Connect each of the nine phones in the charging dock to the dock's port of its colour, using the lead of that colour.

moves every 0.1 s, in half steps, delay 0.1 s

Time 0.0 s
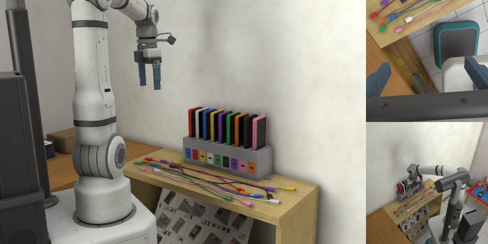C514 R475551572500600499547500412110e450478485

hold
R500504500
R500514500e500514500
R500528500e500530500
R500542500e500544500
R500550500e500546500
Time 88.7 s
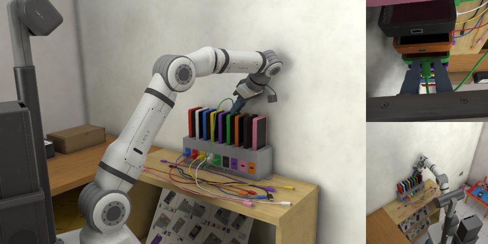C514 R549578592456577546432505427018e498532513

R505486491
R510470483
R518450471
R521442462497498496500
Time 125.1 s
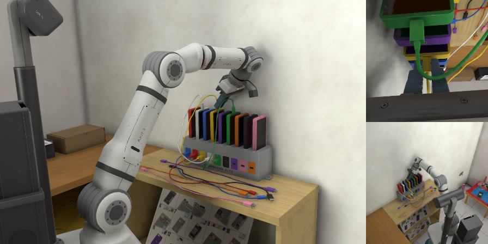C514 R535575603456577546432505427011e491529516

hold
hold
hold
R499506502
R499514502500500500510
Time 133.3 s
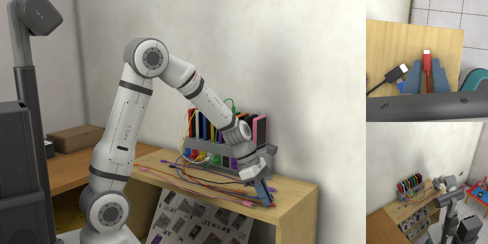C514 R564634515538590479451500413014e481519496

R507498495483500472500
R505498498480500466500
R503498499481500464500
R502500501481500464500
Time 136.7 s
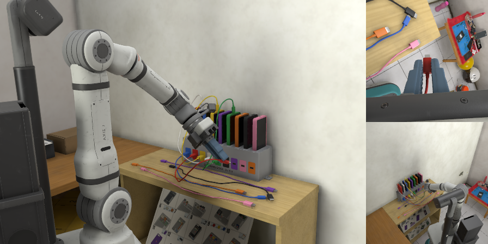C514 R531601524560573467537438431012e448513479

R423476533476472519500
R421478536478472520500
R419478540478472520500
R419478542479472518500
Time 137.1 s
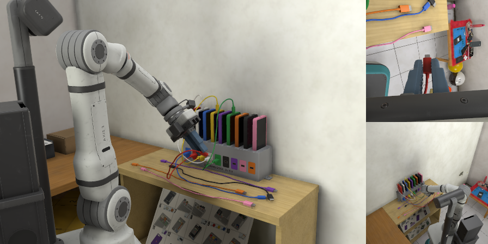C514 R513596532556576467559435453012e447513474

R421476548479472518500
R424476551479472518500
R426474555479470518500
R431474558479470518500
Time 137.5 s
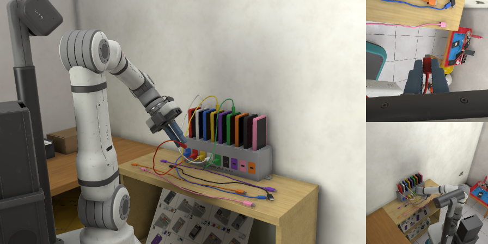C514 R500592540554577466573437473012e448513475

R436474563479470518500
R444472567479472518500
R451470571479472518500
R463470575480470516500
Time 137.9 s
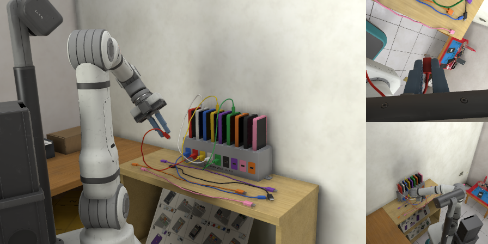C514 R486585554551579466584446501012e450513487

R471470578480470516500
R484468583478470515500
R495468587478470515500
R510468590479468513500
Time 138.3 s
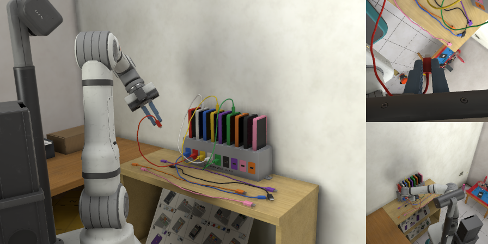C514 R481580567549579465587456523012e450515498

R520470591481468514500
R535472595481468514500
R546474594479468513500
R558476594480468512500
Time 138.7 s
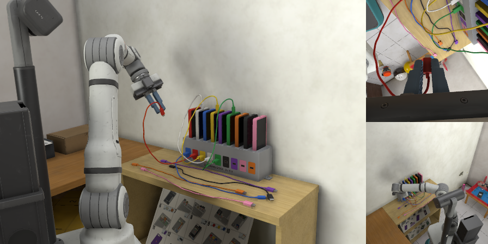C514 R485573588548580464582473550012e452521520

R566480591481468510500
R573486591481470510500
R578492587482472508500
R581500581483474506500
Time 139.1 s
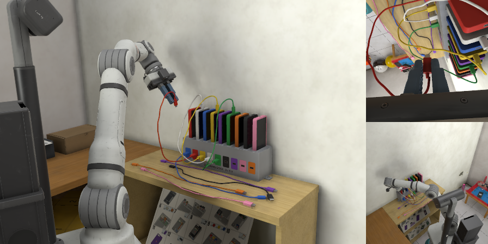C514 R498569607549579463572487569012e458533540

R576508569485474503500
R559516551490480501500
R537518532495488497500
R517510514499494497500
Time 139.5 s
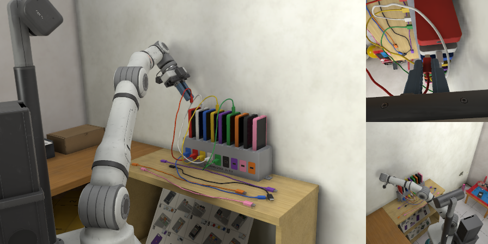C514 R512571619552577464561496579012e463544552

R506504506
hold
hold
hold
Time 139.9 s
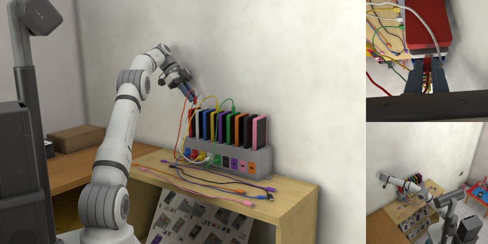C514 R514572620554576465559496581012e464545552

hold
R500502504
R500506509499500502500
R499510511
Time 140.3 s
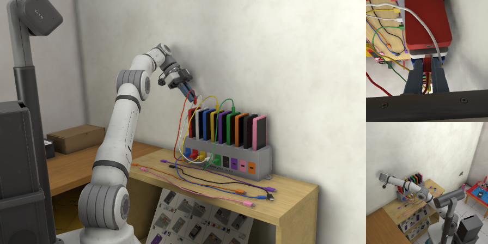C514 R513572621554576465559496580012e464545552

R500510509
R500512504498500499500
R499512502
R498512499
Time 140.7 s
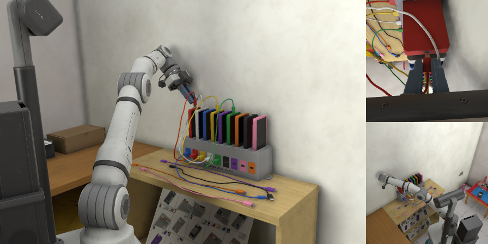C514 R513575622554576463559497580012e464547555

R499510497499502502500
R501514498
R503520499
R501522498
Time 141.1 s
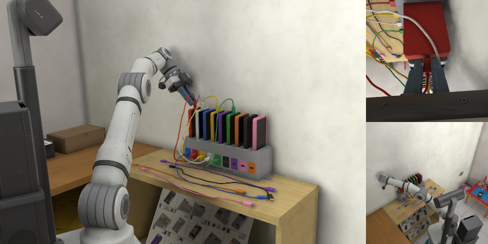C514 R513576622553576463560497580012e464547555

R501522498
hold
hold
R503518499
R500512500
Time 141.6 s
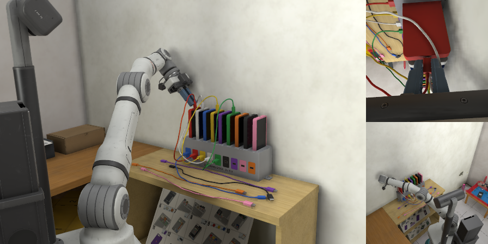C514 R513576622554575463560496580011e464547554

R500510500
R500508500
hold
hold
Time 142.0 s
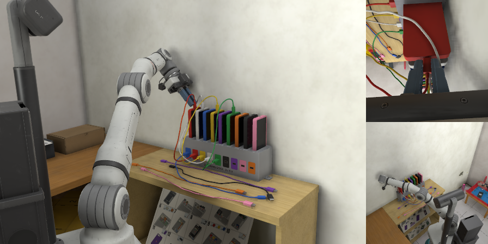C514 R513576622553576463560497580012e464547555

R501496498
R499488497
R499486497
hold
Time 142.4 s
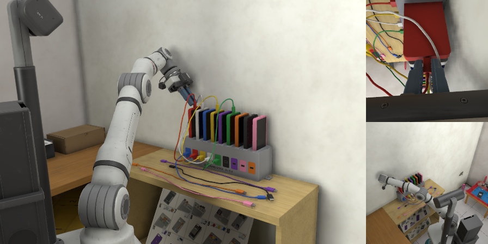C514 R513575622552577463560498580012e464548555

hold
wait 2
R500500500
R502508501
R502514501500500500510
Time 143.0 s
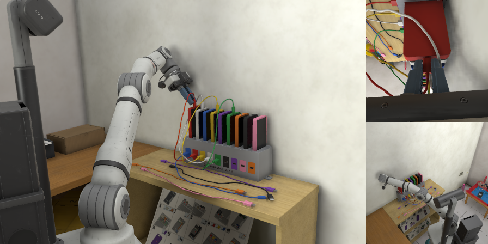C514 R513575622553576463560498580012e464548555

R502512501500500500507
hold
hold
R497496501
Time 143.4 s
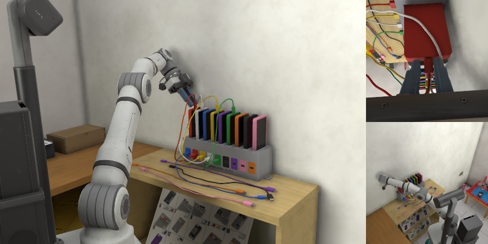C514 R513577622553576463560498580019e464547555

R491484504
R482468508
R472450510501500498500
R475456504
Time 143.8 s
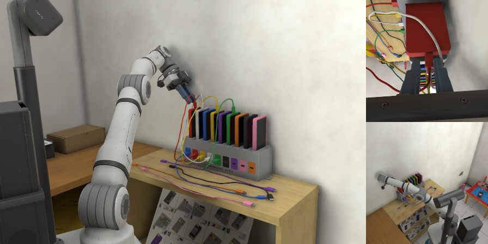C514 R510571624553576463560497580019e463550557

R486476501
hold
hold
hold
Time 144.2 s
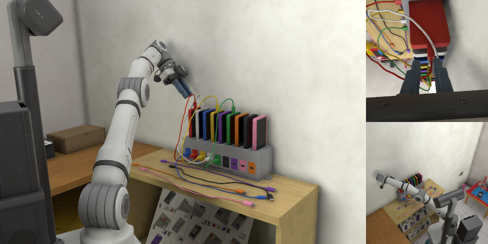C514 R509568624553576463560497580019e462552558

R501498498
hold
R501498498
R501498498
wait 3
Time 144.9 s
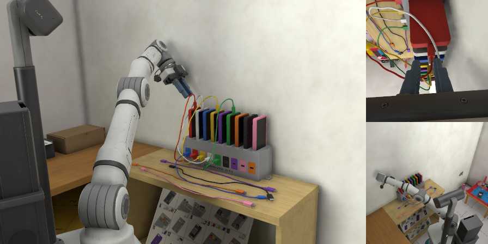C514 R509568624553576463560497580019e462551558

R498486499506496497500
R497470496511490492500
R497448485513486489500
R499444477513486489500
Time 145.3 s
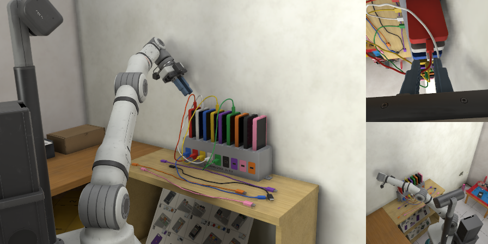C514 R508564623557576469556491582019e461547555

R504462472514494492500
R505486471513504493500
R511506463516516495500
R516510450522522494500
